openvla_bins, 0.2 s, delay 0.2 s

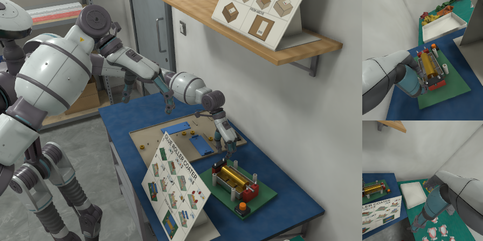R -97 -54 939, 6 83 56, 92 17 -34, 119, tips 21 -14 152, 30 130 154, 6 130 155. L 199 152 1530, -3 84 54, -64 -42 64, 14, tips 22 -34 153, 23 -82 155, 9 -55 91. Base. Camera 1118, -6 -83 -56

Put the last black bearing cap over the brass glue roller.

128 128 128 128 128 128 255 128 128 128 128 128 128 128 128 128 128 128 128 128 128 128 31 128 128 128 128 128 128 128 128 128 128 128 128
